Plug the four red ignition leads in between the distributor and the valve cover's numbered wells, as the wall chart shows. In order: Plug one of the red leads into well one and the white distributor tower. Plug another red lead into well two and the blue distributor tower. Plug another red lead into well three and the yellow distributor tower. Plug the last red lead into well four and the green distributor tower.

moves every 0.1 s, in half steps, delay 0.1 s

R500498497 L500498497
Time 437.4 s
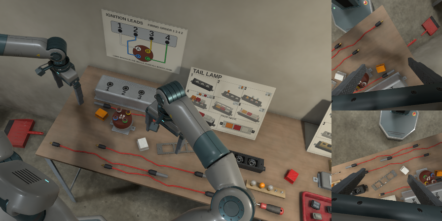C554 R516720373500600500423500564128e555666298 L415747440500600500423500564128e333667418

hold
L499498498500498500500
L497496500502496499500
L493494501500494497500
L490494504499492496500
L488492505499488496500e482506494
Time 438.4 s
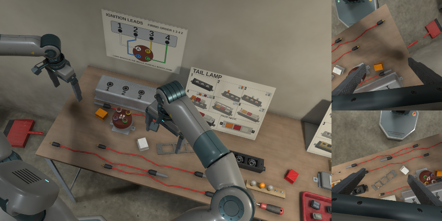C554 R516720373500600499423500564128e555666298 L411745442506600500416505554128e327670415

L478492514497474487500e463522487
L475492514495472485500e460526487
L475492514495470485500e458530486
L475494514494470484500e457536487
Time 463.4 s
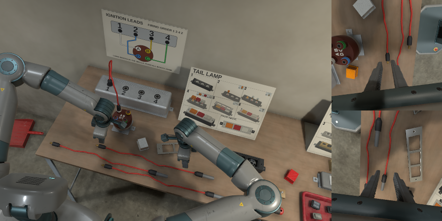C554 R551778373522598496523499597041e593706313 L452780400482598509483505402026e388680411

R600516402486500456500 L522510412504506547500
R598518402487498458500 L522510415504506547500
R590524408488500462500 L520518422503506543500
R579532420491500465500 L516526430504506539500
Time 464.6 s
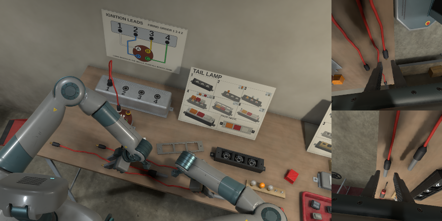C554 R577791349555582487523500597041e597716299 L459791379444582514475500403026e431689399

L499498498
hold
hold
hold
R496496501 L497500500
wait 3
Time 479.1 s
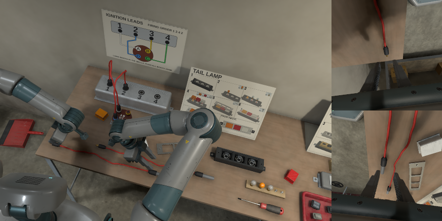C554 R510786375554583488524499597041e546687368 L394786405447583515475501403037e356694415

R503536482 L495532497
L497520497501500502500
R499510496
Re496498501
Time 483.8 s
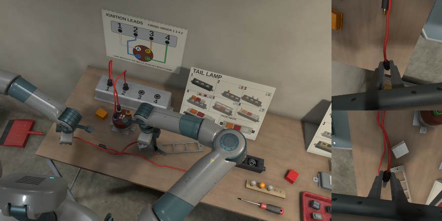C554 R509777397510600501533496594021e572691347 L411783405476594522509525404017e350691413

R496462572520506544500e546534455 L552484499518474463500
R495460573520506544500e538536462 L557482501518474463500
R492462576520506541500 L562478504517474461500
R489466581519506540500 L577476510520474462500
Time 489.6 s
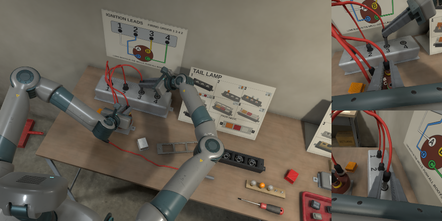C554 R492766478428556542550500587021e560730367 L478769442528555579594501466017e384707420

R497508497 L497508497
L497506497
hold
hold
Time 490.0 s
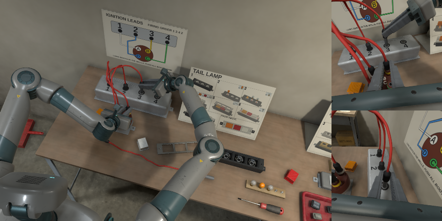C554 R492767478428556542550500587021e560731366 L478771442528555579594500466017e384708420

hold
R499506498 L499504498
R499516498 L499508498
R499532498 L499512498
R499542498 L499518498
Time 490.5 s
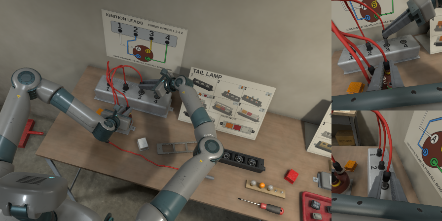C554 R492769478428556542550500587021e560732367 L478771442528554579594500466017e385709420

R499550498e491526505 L499520498
R497554497500500500500 L499520498
R497560500 L497526500e501512502
R497568500 L497532500
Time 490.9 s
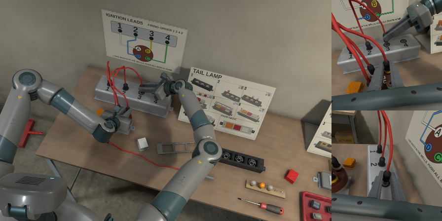C554 R492774478428554543550499587021e560736366 L478772442528553580594500466017e385710420

R497564500 L497538500
R497552500 L499536498
hold
R499532498 L499532498
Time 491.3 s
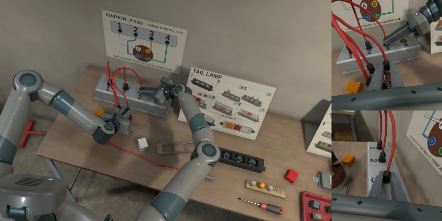C554 R492780478427553543550499587021e559739367 L478773442529551581594500466017e386712420

R497520497 L499520498
R497508497 L499508498
R497500497 L499500498
R497494497 L497494497
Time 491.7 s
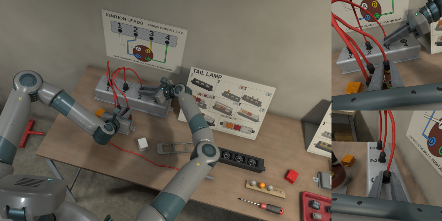C554 R492780478427554543550499587021e559739366 L478773442529553580594500466017e385711420

R497492497 L497492497
hold
hold
R497492497500500500510 L497492497500500500510
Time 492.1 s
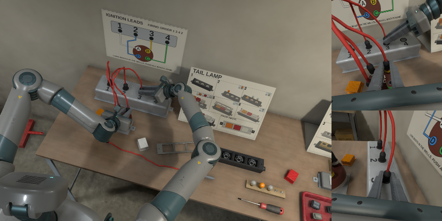C554 R492780478428556541550500587021e560737366 L478773442528555578594500466017e385710420

L497492497500500500507
hold
hold
R499500498
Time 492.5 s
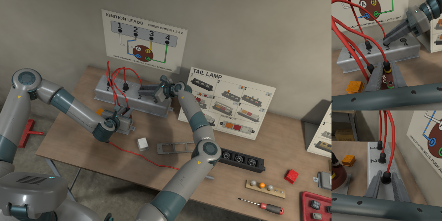C554 R492778478428555542550500587031e560737366 L478772441528555578594500466024e385709420

R503496495 L496496493
R512490489 L493490482e502492499
R525482481500500497500 L488484468e503486497
R536476471 L485480458498502504500e502478496
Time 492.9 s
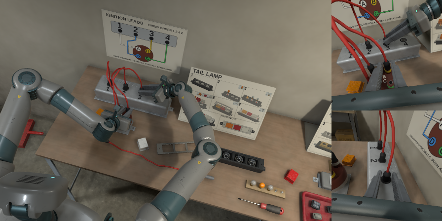C554 R493778477428556541550500587031e561736365 L477772440528556578594500466024e385708420

R545474461499500496500 L482478449495508510500e499468493
R547472454496498493500 L485478447492512518500e495462494
R546474449495498488500 L487484448487518525500e495460491
R542478445495496485500 L491490453485522532500e496456490
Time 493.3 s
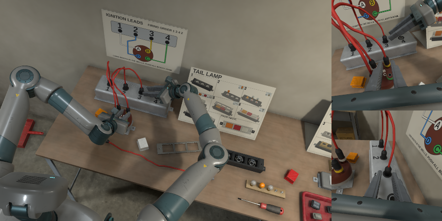C554 R500774471429558541550499587031e568732360 L475769433528559575592505461024e385702419

R539482445494496484500 L492494457482526534500
R536486444491496481510 L491496460481528536513
R538488446490496477500 L488498462481528536500
R535494443488496471500 L487502466482528537500
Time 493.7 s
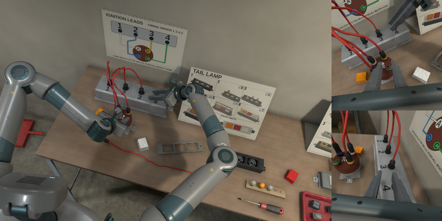C554 R507771463434566537548498588041e573726354 L474768426526571565583518448037e384695417

R536498444487494466500 L485506468482528537500
R535502443484494461500 L484510469482528537500
R536506444483494459500e491436505 L481510472481526536500
R536506444483494456500 L479510473481526536500
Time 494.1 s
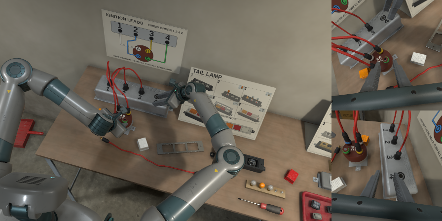C554 R513772454447579531545495589041e575716351 L472769421519582554569528433037e384690415

R539506445482492455500 L479510473481526536500
R541504443482492455500 L478510472482528537500
R544504438480492456500 L476510473482528537500
R546504431482494458500 L475512474482528537500
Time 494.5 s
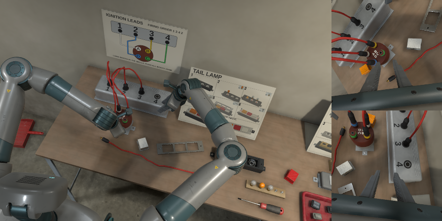C554 R520773445467592521540493592041e573707351 L469771416508590542552532421037e386688415

R550508420482494458500 L473514475481526536500
R556510409483494459500 L470514478482526537500
R561514397483494459500 L468516478482526537500
R567514388484494461500e520470462 L466516479482528537500e529506496
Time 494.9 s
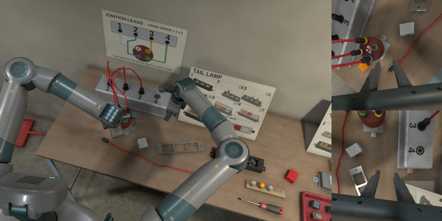C554 R529775432489599511535493593041e574701347 L465773413495595532532532411037e390689414

R569516384484494461500e520472459 L467516481482528537500
R569514381484494461500 L466516482482528537500
R569514381483494462500 L466516482482528537500
R569514381483494462500 L463516482482526537500
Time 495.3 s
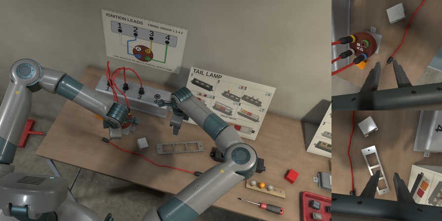C554 R541777414511599503530493595041e579696339 L460776410479595524511527404037e395690414

R568514383483494462500 L463516482483526536500
R568512383483494462500e517488464 L464514483482526534500
R568512383483494462500 L464514483481528536500
R566512384483494462500 L466514485482528537500
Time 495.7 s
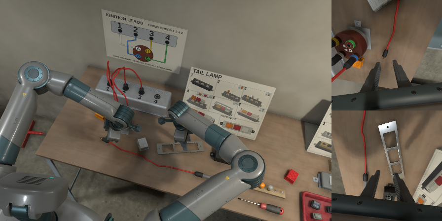C554 R552780395532595496526496597041e582695332 L454779407464591519491517402037e400693414

R561520391484496463500 L467522486483526536500e547512491
R556528403485496468500 L471530488487522530500e551502485
R542538424489498475500 L475538490488516523500e543510489
R529542445491498481500 L482544492492512515500e533522495
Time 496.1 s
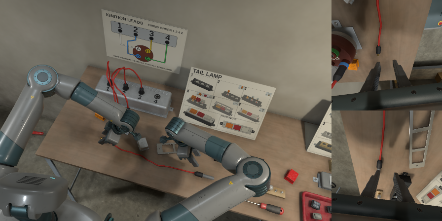C554 R563784378550586490522499597041e585696328 L449783405449585516475504403037e408694412

R515540468 L488542495
R505534485 L495536497498504504500
L496522498
R497510497
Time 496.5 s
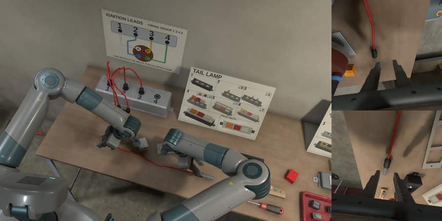C554 R566790373556582488522500598041e586700329 L448790404445582516471500404037e411698412

hold
hold
hold
hold
hold
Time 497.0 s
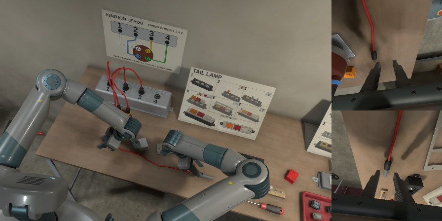C554 R566791373556582487522500598041e586700329 L448791404445582516471500404037e411698412

R497500497 L502502511500506500500
R497502497500504500500 L507504526500514500500
R497510497500506500500 L512512545502524499500
R497518500500508500500 L516520552502530499500
R497530500 L514532544502526499500
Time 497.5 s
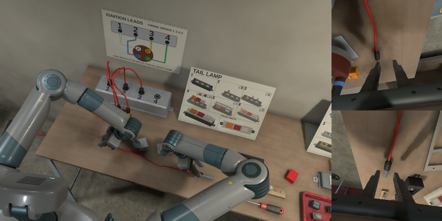C554 R566792372555582486524500597041e585701330 L449792409447582521463500407037e411699412

R497540500 L508542527500518500500
R497544497 L503544513
R497542497 L501542504
R497530497 L497530500
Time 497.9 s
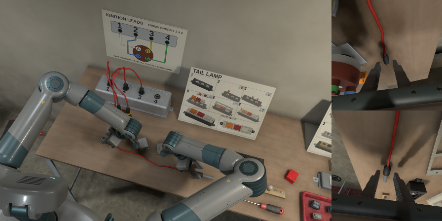C554 R566799372555582485526500597041e585705332 L451799414449582526454500411037e412704413

R497516500502500499500 L497516500
L497506497
hold
hold
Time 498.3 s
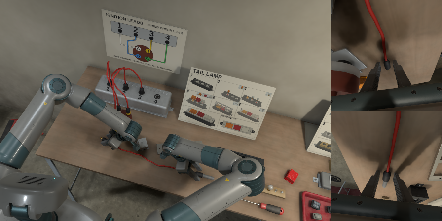C554 R566802372555582485526500597041e585706333 L451802414449582526454500411037e413706413

R499498498500500500460 L499498498500500500463
hold
hold
hold
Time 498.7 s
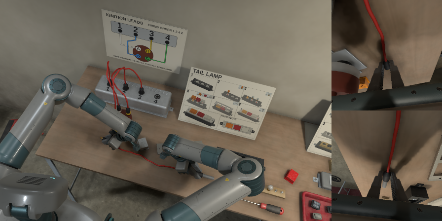C554 R566802372555582485526500597021e585707333 L451802414449582526454500411017e413706413

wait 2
R497484500e495490504 L499486498
R496470498e496480498 L499472498
R494446502501500502500 L500448497500498497500
R491430505503502503500 L500432497502496493500
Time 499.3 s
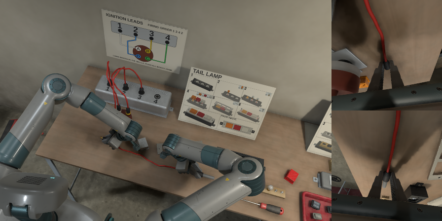C554 R566800373555582485526500597021e585704332 L451800414449582526454500411017e412703413

R486420517506504510500 L506422498502492487500
R478422527509506516500 L509426498504488480500
R474436541514508525500 L513442499505484472500
R470452550516508531500 L516458500504480465500e444466506
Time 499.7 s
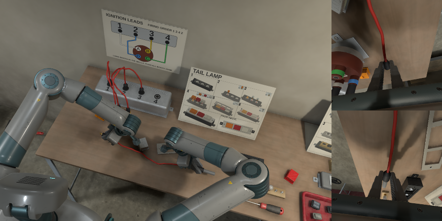C554 R564788376550586487528498596021e586698327 L453788414454585525458505409017e406695413

R467464560520510535500 L518470500506476461500
R464470563522510537500 L520476501506476458500
R464470566524512537500e512500474 L521476500506476455500
R464468566524512537500 L520476501506476455500
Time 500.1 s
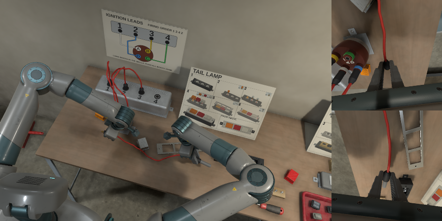C554 R559782385531595494534494594021e588698323 L456783414471593524472516405017e396691414

R464468566524512537500 L520476501504474456500
R464466566523510538500 L521476503504474456500
R466468564523510538500 L521476503504474456500
R464466566524510540500 L521474503506476455500
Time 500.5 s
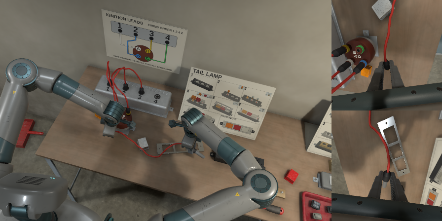C554 R553777396511599505542491590021e589699320 L460780415491597524491523403017e385690415

R464466566524512540500 L520472504507476457500
R464464566526512539500 L520472504507476457500
R464462566524512537500 L520472504507476457500
R464464566524510537500 L520472504506476455500
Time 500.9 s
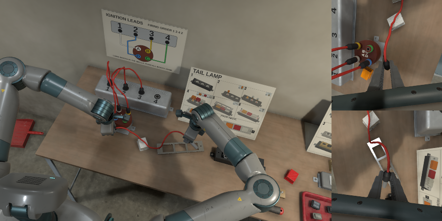C554 R548772407490598518550489586021e591703317 L463775416510595528511527404017e375691416

R461464574523510538500e501516507 L520472504506476455500
R457464582523510538500 L518474506506474455500
R451466596522510537500 L517476507506474455500
R446466605523510536500 L515476508507476457500e459526504
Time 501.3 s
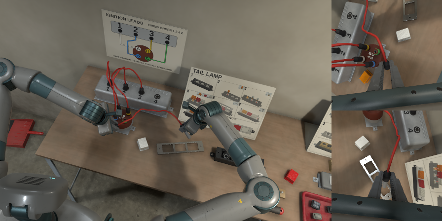C554 R541767419471590531557491582021e591705319 L467771417529589534531525408017e366695417

R441470615523510536500 L512478511506476458500e464534505
R439470619523512536500 L512478511506476458500e466538506
R438470620523512536500 L513478512506476458500
R436472622522512534500 L513478515507476457500
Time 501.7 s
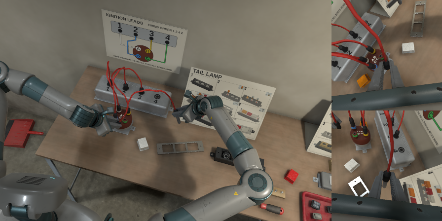C554 R532762438456579543563494577021e588709329 L469768418544579543549519415017e360700418

R435478623520510533500 L511476522507476457500
R433484622521510530500 L511478531507476457500
R436496612517508525500 L512482538507478459500
R439506598516508521500 L513492539507480465500e490566506
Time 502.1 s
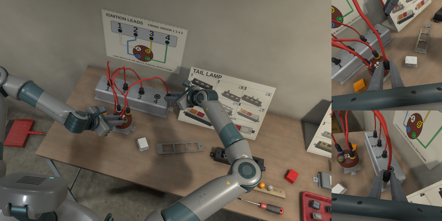C554 R522759458445564553568498573021e582716342 L471764423555565552564508423017e356710419

R451516577510506515500 L513502536505484475500e497552505
R461522555508504509500 L513510531504490483500
R475522532504502505500 L511514519502494490500
R482516516 L509514511
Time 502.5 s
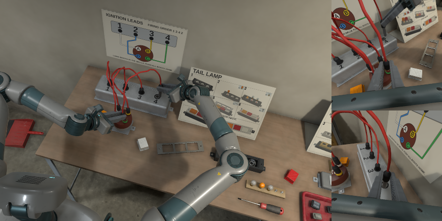C554 R514762471442556558570500571021e576722350 L474765429559556558570500429017e356718420

R491510505 L504510505
hold
hold
hold
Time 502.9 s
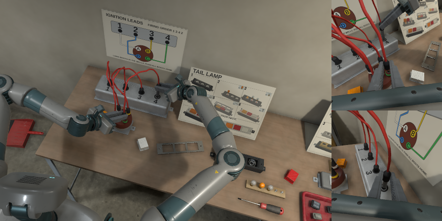C554 R513764473441556559571500571021e576723351 L475767430559555559571500430017e356720420

R497500497 L499502498
R497504497 L499504498498500501500
R497508497 L500510497
R497512497 L500512497497500503500
R497512497 L500514497
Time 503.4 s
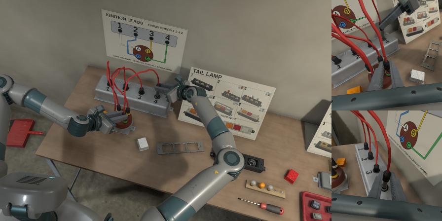C554 R513765473441556559571500571021e576723351 L475768430559556559571500430017e357721420

R497514497 L499514498
R499510498e495508507 L499512498
R499508498e495504504 L499508498
Re495504507
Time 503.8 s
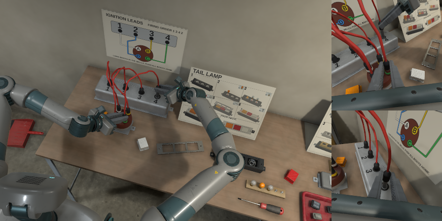C554 R513767472441556559571500571021e576724351 L475770430558557558571500430017e357722420

hold
hold
hold
hold
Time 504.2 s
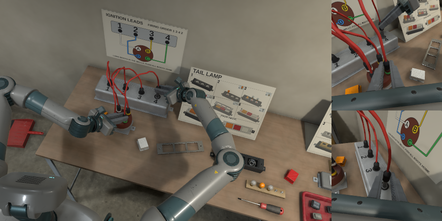C554 R513768473441556559571500571021e576724351 L475771430558556559571500430017e357722420

R496506498 L497504497
R496516498 L497508497
R497532497 L497514497
R499542498 L497518497
R499550498 L499520498
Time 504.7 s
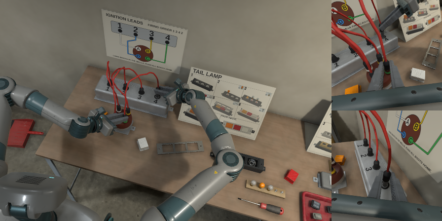C554 R513772472442556559571500571021e576727351 L475772430558556559571500430017e357724420

R499556498 L499522498
R497560500 L499528498e501512502
R499568498 L499534498
R497562500 L499538498
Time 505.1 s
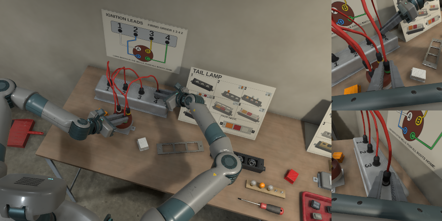C554 R513778472441554560571499571021e575732351 L475773430559554560571500430017e357726420

R497550500 L499536498
hold
R497532500 L499532498
R497522500 L499522498
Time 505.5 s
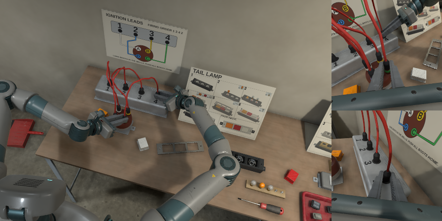C554 R513780472441553560571499570021e575734351 L475773430560553561571500430017e357727420

R497510500e495486510 L499510498
R497502500e497480505 L499500498
R499494498e497482505 L499494498
Re497486505
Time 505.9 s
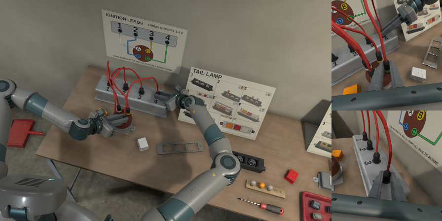C554 R513780473441555559571500571021e575732351 L475773430558556559571500430017e357725420

L497492497
hold
hold
hold
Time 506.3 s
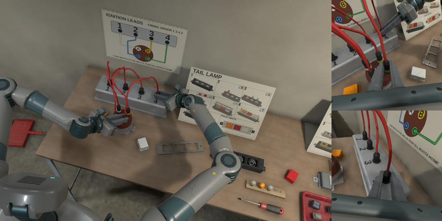C554 R513780473441556558570500571021e575731351 L475773430558557558571499430017e357724420

hold
R497494497500500500510 L497492497503500500510
L497492497503500500507
hold
hold
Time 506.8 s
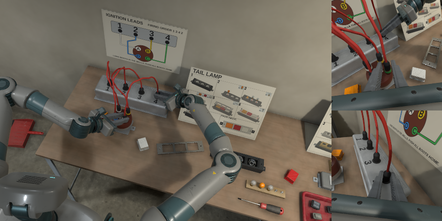C554 R513780473441556558570500571021e575731351 L475772430558557559571500430024e358723420

hold
R497496497
hold
R503498495 L493498495
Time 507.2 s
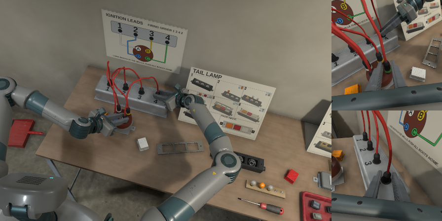C554 R513779472441556558570500571031e575730351 L475772430558557559571500430024e358723420

R508492488 L488492489
R520482477 L480480477e487486498
R529472464 L477468467e487474498
R546460449 L479448455e496462498
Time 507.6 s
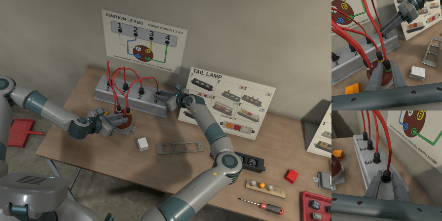C554 R515778471441556558571500571031e578729348 L473771428558557559571500430024e356722420

R560448438 L484430445e504448499
R567438428 L496414440e521432497
R570432426500500500529 L508402440500500500536e531418497
R564434431 L515404444e537416494
